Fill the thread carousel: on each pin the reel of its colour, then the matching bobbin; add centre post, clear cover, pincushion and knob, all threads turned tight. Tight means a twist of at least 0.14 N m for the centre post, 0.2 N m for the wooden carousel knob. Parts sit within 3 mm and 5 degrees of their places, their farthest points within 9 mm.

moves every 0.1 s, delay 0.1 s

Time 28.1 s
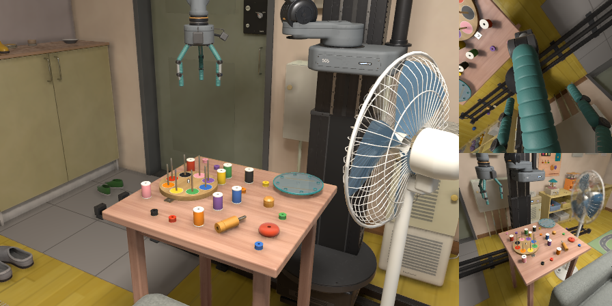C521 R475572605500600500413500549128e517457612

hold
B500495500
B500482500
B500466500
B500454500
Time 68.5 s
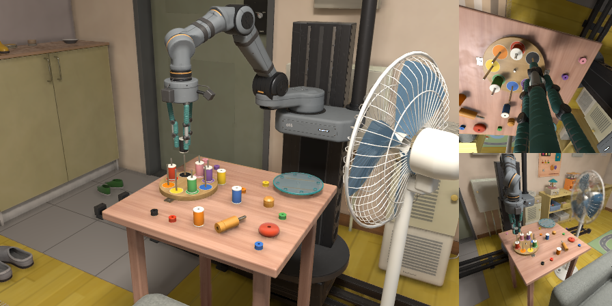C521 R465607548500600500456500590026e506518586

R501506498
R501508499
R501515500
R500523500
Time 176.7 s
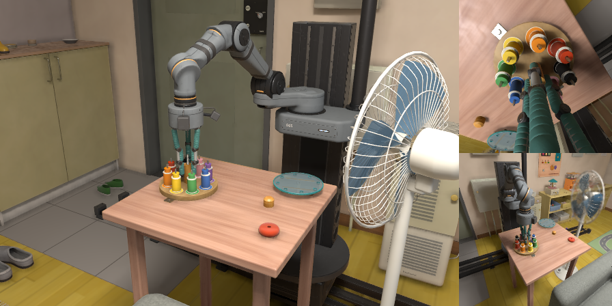C521 R469622533500600500420500559025e503529577

R500500501500554500500
R500500500500554500500
R500500501500555500500
R500500501500555500500
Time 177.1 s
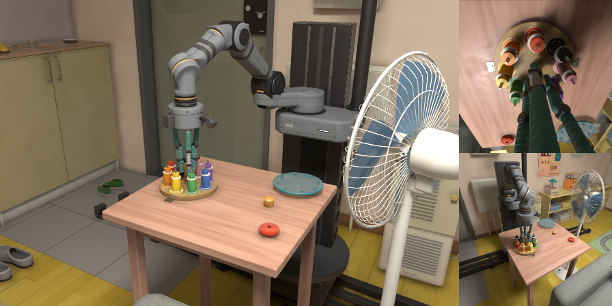C521 R469622533500600500490500599025e503529577

R500500500500554500500
R500500500500555500500
R500500500500555500500e500501501
R500500500500555500500
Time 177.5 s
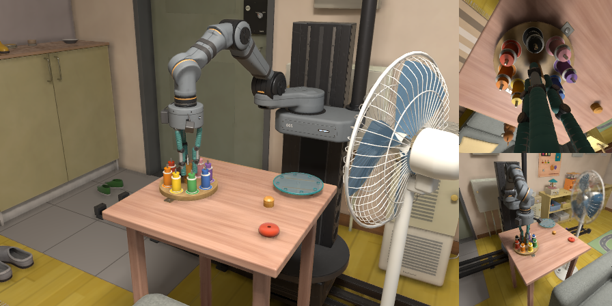C521 R469622533500600500567500575025e503528576

R500500500500554500500
R500500500500555500500
R500500500500554500500
R500500500500554500500
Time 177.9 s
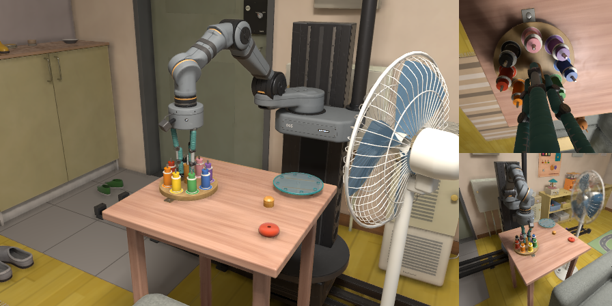C521 R469622533500600500600500502025e503528576

R500500500500555500500
R500500500500551500500
R500500500499532500500
hold
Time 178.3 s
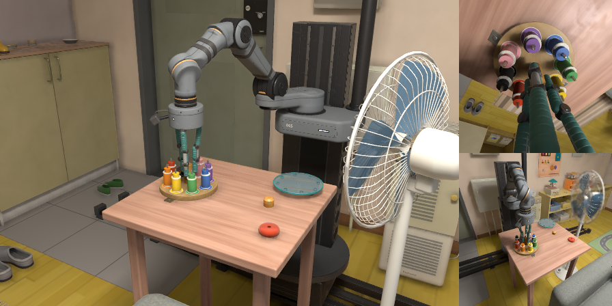C521 R469622533500600500574500432025e504527575

R500500500500502500500
hold
hold
R500500500500499500510
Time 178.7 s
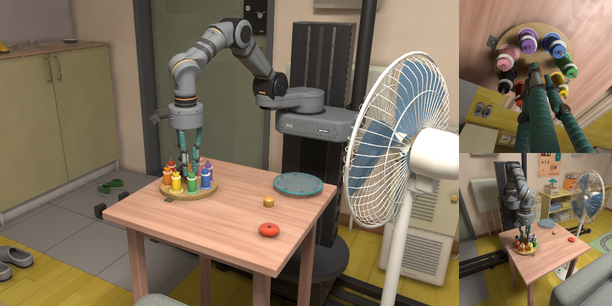C521 R469622533500600500570500429025e504527575

R500500500500499500508
hold
hold
R500500500500497500500
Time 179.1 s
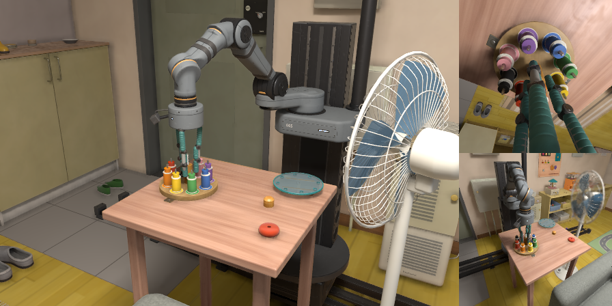C521 R469622533500600500571500430033e504527575

R500500500500478500500
R500500500500457500500e498503504
R500500500500447500500
R500500500500445500500
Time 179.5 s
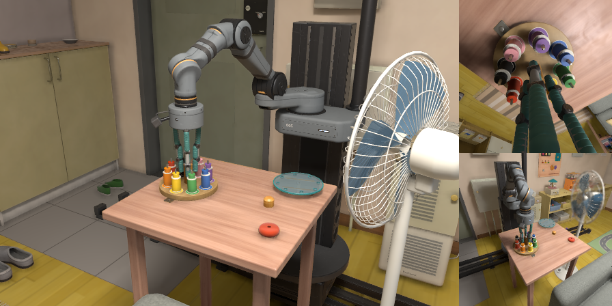C521 R469622533500600501594500466033e504528575

R500500499500446500500
R500500500500446500500
R499500501500445500500
R500500500500446500500
